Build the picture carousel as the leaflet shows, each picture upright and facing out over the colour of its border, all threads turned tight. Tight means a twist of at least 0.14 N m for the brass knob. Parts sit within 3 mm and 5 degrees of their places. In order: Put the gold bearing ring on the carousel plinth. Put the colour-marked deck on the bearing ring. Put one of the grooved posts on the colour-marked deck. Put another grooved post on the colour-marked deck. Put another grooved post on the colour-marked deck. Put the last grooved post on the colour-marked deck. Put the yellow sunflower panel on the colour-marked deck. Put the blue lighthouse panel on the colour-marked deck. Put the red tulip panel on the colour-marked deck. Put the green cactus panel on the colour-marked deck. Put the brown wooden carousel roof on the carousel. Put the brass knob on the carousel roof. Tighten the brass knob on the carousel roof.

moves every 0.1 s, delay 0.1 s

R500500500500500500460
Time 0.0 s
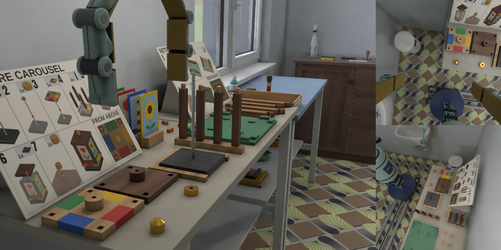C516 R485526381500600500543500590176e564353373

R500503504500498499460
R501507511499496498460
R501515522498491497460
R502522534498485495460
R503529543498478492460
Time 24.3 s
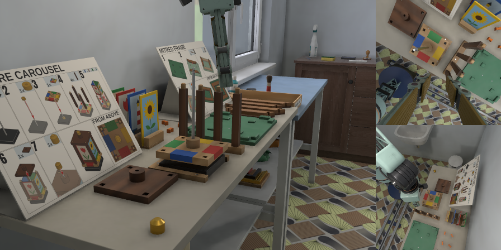C516 R526539505513599499511499599046e570371443

R518518525502520507500
R511523514502512504500
R503527506
R501525502
R500519500
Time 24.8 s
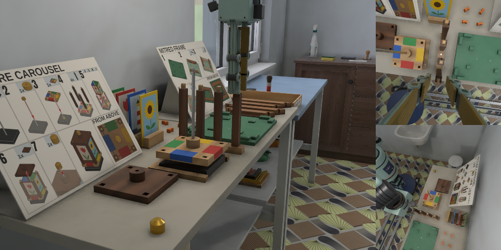C516 R534546516500600499543501590046e578374453

R500511499
R500504499
R500501500
hold
hold
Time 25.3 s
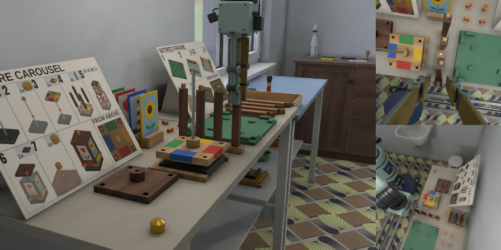C516 R534554516500600500542500591046e576377456

R500500500500500500463
hold
hold
hold
hold
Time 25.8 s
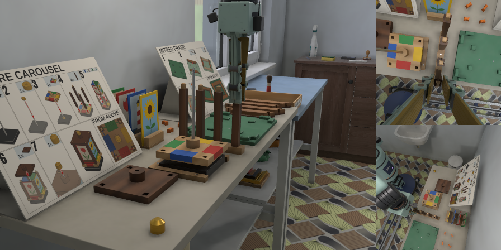C516 R534554516500600500542500591024e576377456

hold
R500497500
R500490500
R500481498
R498474493
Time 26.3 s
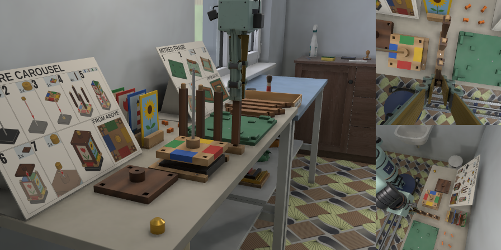C516 R534552517500600500542500591019e576376455

R493471484
R487471470
R481474458
R476480451
R473486449
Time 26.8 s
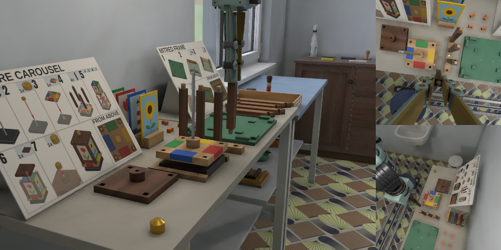C516 R528536502500600502543499590019e578366441

R472492449
R473496451
R475500456
R480505464
R486511474
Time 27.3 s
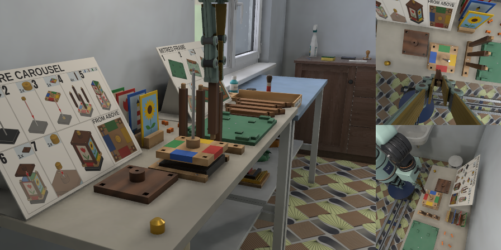C516 R514533476501600502542498590019e573361424

R491515484
R496514493
R499511499
hold
hold
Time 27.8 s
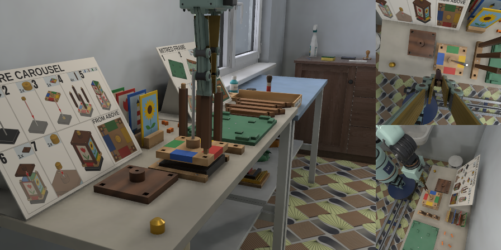C516 R511539471500600500542500591019e568363423

hold
hold
R498502501500501500500
R497503502
R498505501
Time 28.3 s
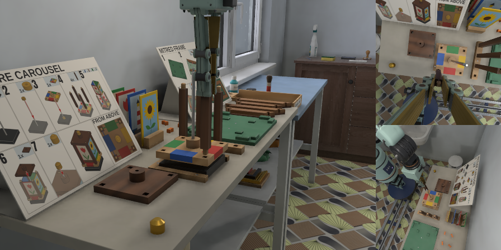C516 R510540471500600500543500590019e567363424

R500505500
R500505500
R500505500
R500505500
R500505500
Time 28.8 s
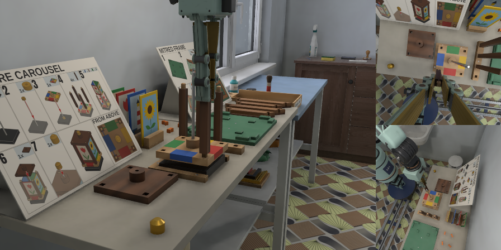C516 R510542471500600500543500590019e566365425

R500506500
R500506500
hold
R500501500
hold
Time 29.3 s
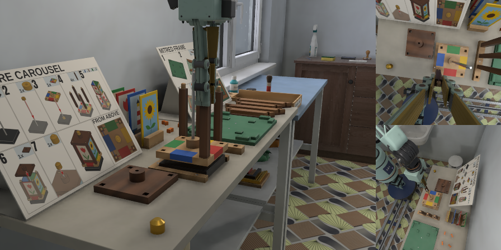C516 R510545471500600500543500590019e564366426

hold
R500500500500500500515
hold
hold
hold
hold
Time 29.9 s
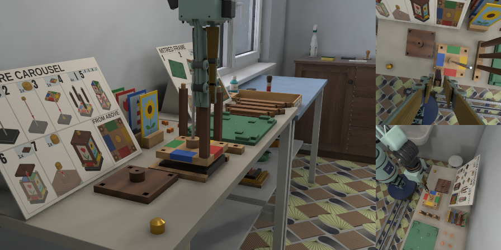C516 R510545471500600500543500590031e564366426

hold
R500499500
R500492500
R500484500
R501475501500497500500
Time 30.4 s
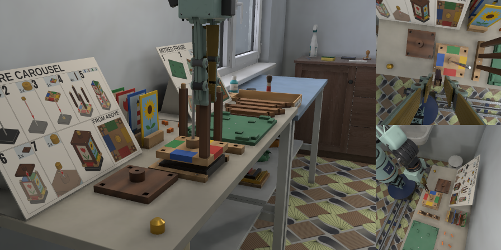C516 R510543471500600500543500590035e565365426

R502471503500493500500
R504469508500484500500
R505470516500474500500
R507476528500468499500
R507483539500466499500
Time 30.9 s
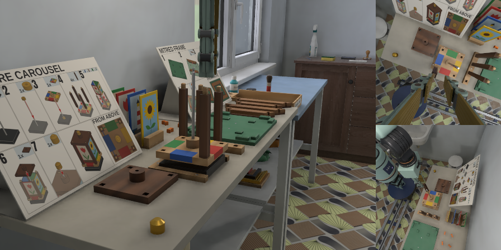C516 R512527476499600500515500599035e574359421

R504495550499466499500
R502504557500466499500
R498514558501466500500
R496518556501465500500
R495522553502464500500
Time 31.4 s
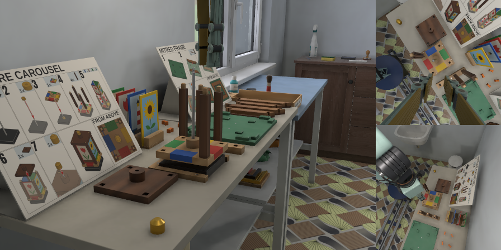C516 R513527500500600498458501591035e574365436

R493526551502464501500
R493530544503467501500
R494534537503472501500
R496535524503481501500
R498533512503491501500
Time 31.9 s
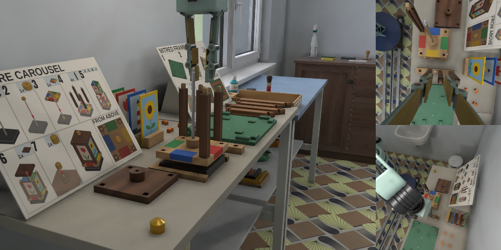C516 R510541525501600498413502549035e566382455

R500528503
R500520500
R500512500
hold
hold
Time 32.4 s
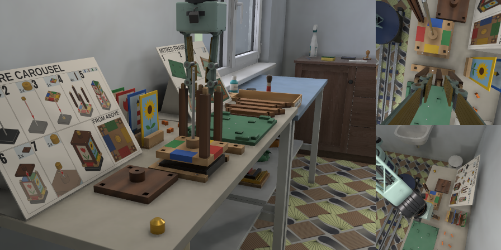C516 R509553528500600500409501542035e563388460

hold
hold
R500501500500500500474
hold
R500500500
hold
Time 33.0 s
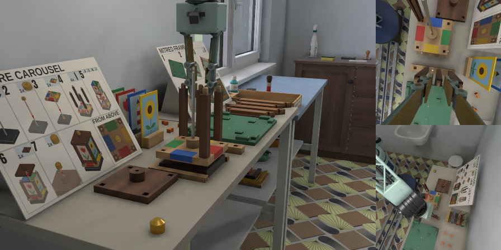C516 R509554528500600500409500542028e563388460

hold
hold
R500495500
R500487500
R499479498500502500500
R496474494500506500500
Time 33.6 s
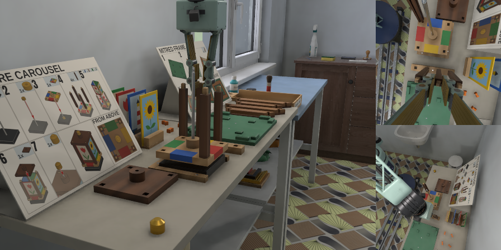C516 R509551528500600500409500542020e563387459

R492472487499515500500
R487470478499526499500
R485475476499533499500
R488485480499537499500
R492494486499539500500
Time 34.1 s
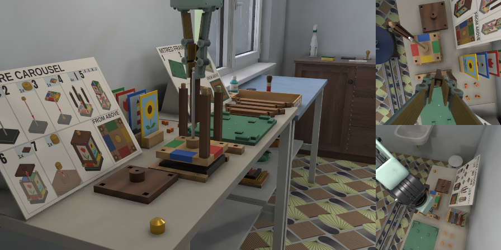C516 R504537520500600501430499572020e565379450

R495499491499539501500
R497499493499539501500
R498499495499539500500
R497499495500540500500
R496499495500539500500
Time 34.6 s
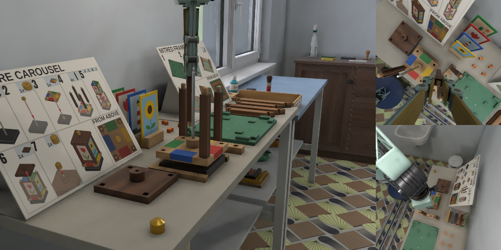C516 R502535515500600500497500600020e564377446

R496498495500539500500
R496497495500539500500
R497497495500539500500
R497498495500539500500
R496499495499539500500
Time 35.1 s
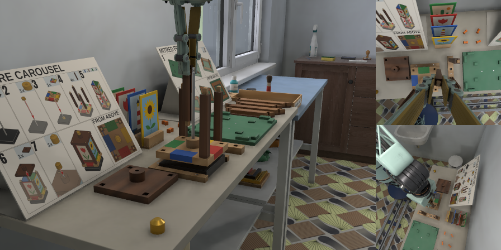C516 R500534512500600500566500576020e563376444

R496499495499540500500
R496499495500540500500
R496500494500540501500
R496501494500539501500
R497502495500535500500
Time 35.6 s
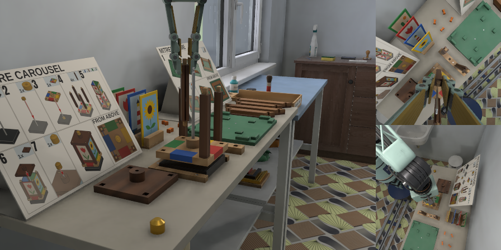C516 R498533509500600500599500510020e562376443

R497504496500530500500
R498507497500523500500
R498509498500516500500
R499511499500509500500
R500511500
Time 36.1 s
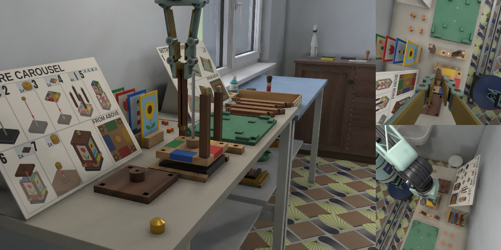C516 R496536507500600500592500461020e561377443

R501508500
hold
hold
R500499500500501500500
hold
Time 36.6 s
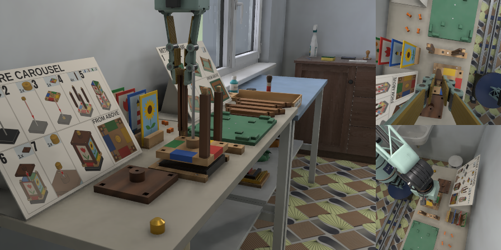C516 R496540507500600500591500458020e560378444

hold
hold
R500501501
R500502503
R500504502
R500505501
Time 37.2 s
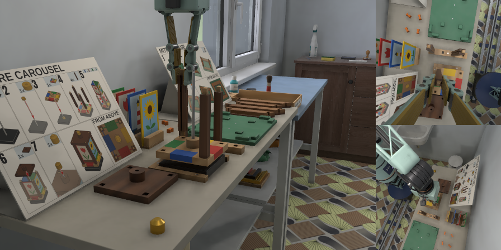C516 R496540508500600500590500457020e560378444

R500506500
R500506500
R500506499
R500505500
R500505500
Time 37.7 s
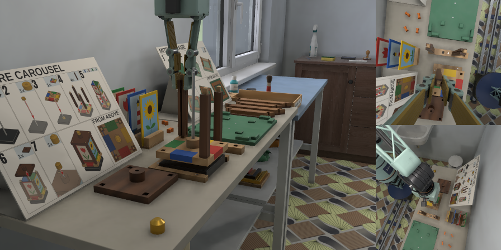C516 R496543508500600500590500457020e558380445

R500505500
R500504500
hold
hold
R500500500500500500514
hold
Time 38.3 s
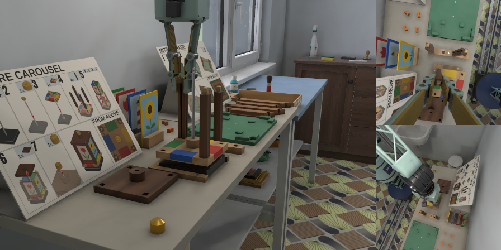C516 R496545508500600500590500457020e558381446

hold
hold
hold
hold
hold
R499493500
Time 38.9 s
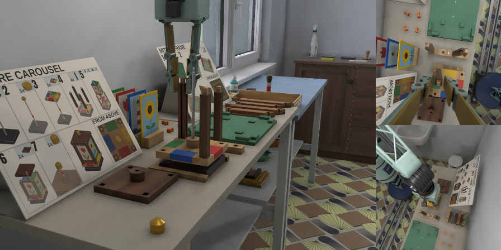C516 R496545508500600500590500457034e558381446

R500485501
R502477503
R504475507
R506480519
R507487533
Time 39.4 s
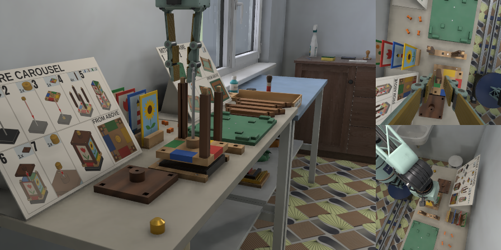C516 R497537509500600501590500457034e561377444

R502501545
R496515549
R494529541
R497535528
R499534515
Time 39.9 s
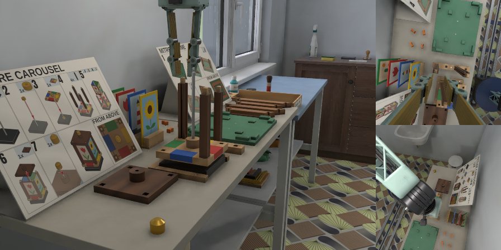C516 R497539530501600498590499457034e560388457

R500531506
R500523501
R500515500
R500508500
hold
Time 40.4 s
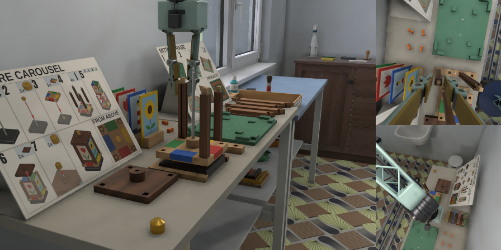C516 R497553534500600499590499457034e556396463

hold
hold
R500500500500500500475
hold
hold
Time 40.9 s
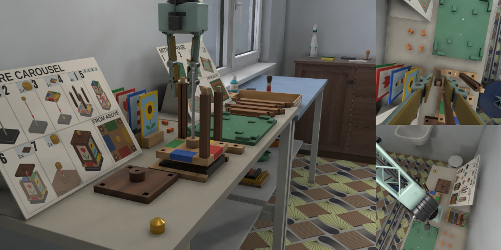C516 R497554534500600500590500457034e556395463

hold
hold
hold
R500497500
R500490500
R501481499500498500500
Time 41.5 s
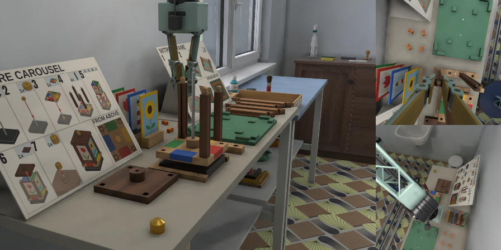C516 R497553534500600500590500457020e556395463

R502475498500495500500
R504471494500488500500
R509465487499477500500
R513462479499468499500
R517465472499463499500
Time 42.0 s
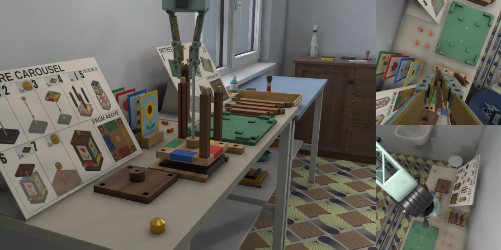C516 R499540531499600501597501476020e561386457

R519472465499460499500
R521479459499459499500
R523488454499459498500
R526498453498460498500
R527507458498461498500
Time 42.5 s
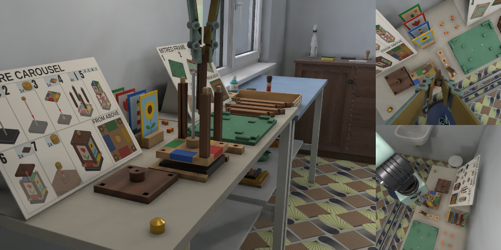C516 R511526509499600502584500554020e572369440

R525516468498465499500
R521522478498472499500
R515525487498481498500
R509523494499488499500
R504518498
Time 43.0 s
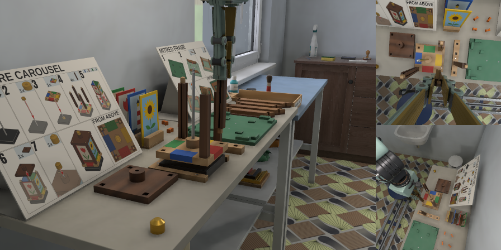C516 R522536496499600500546500589020e576364435

R502510499500499500500
hold
hold
hold
R499500501
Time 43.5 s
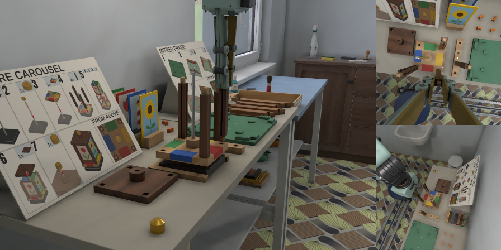C516 R523540496500600500543500590020e574366437

R499501502
R499502502
R499504501
R499505500
R500506500
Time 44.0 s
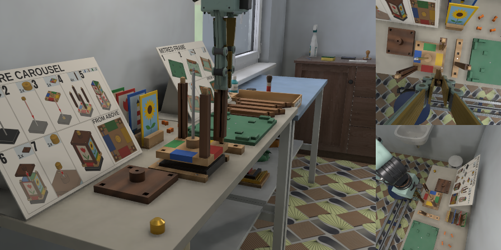C516 R522541496500600500543500590020e574367438

R500505500
R500505500
R500505500
R500506500
R500506500
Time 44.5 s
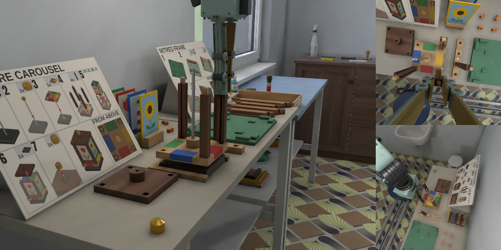C516 R522544496500600500543500590020e572368440

hold
hold
hold
hold
R500500500500499500514
hold
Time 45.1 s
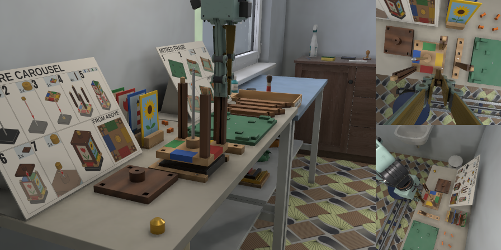C516 R522545496499600500543500590020e572369440

hold
hold
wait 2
R500496500
R500488500
R501478501
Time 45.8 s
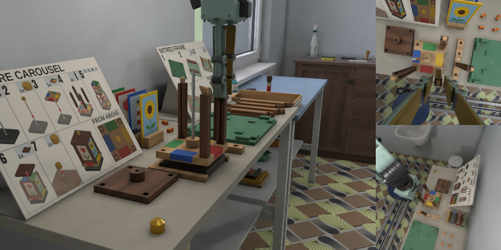C516 R522545496499600500542500591034e572369440

R501471503
R501472511
R503481523
R502495537499500499500
R501511548
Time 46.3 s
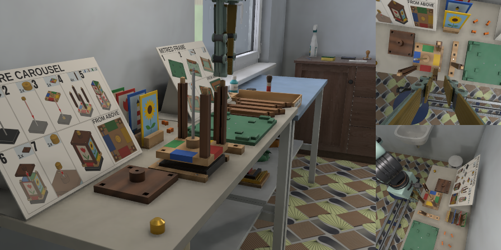C516 R523532501499600501542500591034e578364437

R498526548
R497536538
R496537523
R498535510
R500528503
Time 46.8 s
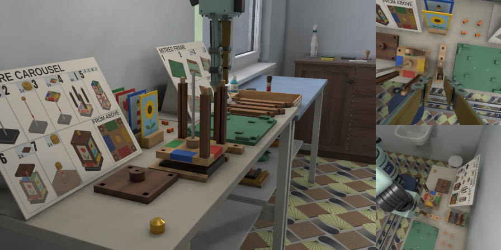C516 R522544521500600498542502591034e572378455

R500520500
R500511500
R500505500
hold
hold
